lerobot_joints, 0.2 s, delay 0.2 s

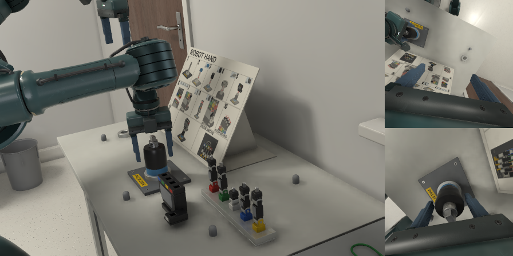R joints 96 23 -110 97 -87 71 6, 453 -71 74, 1 0 -100, 91 -42 1, 75. L joints 123 30 -106 77 -63 98 -134, 506 168 341, 0 0 -100, 0 100 0, 110. Torso joints 316. Base. Camera -57 -1090 567, 50 79 -36, 82 -56 -10
{"right_j1.pos": 96.2, "right_j2.pos": 23.5, "right_j3.pos": -110.5, "right_j4.pos": 96.6, "right_j5.pos": -86.9, "right_j6.pos": 71.3, "right_j7.pos": 6.3, "right_grip.pos": 68, "left_j1.pos": 123.1, "left_j2.pos": 29.8, "left_j3.pos": -105.7, "left_j4.pos": 77.4, "left_j5.pos": -62.7, "left_j6.pos": 97.9, "left_j7.pos": -134.4, "left_grip.pos": 100, "t1.pos": 316.4, "forward.pos": 0.0, "left.pos": 0.0, "turn_left.pos": 0.0}

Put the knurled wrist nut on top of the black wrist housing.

{"right_j1.pos": 99.4, "right_j2.pos": 24.6, "right_j3.pos": -109.8, "right_j4.pos": 98.1, "right_j5.pos": -84.1, "right_j6.pos": 73.0, "right_j7.pos": 5.8, "right_grip.pos": 51, "left_j1.pos": 122.4, "left_j2.pos": 31.2, "left_j3.pos": -107.1, "left_j4.pos": 79.1, "left_j5.pos": -63.4, "left_j6.pos": 95.9, "left_j7.pos": -128.3, "left_grip.pos": 64, "t1.pos": 315.0, "forward.pos": 0.1, "left.pos": 0.0, "turn_left.pos": 0.0}
